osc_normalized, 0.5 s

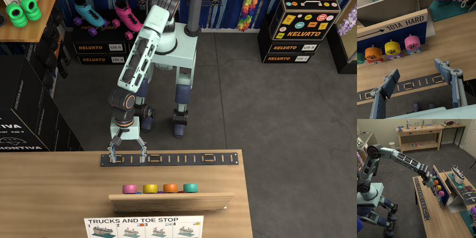R 664 -9 271, 38 7 -92, 20 -98 1, 96. Base. Camera 1047 203 1400, -46 -4 -89, -17 99 4

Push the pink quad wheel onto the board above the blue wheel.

[-0.036, -0.006, 0.046, 0.010, -0.008, 0.013, -0.60, 0.000, 0.000, 0.000]
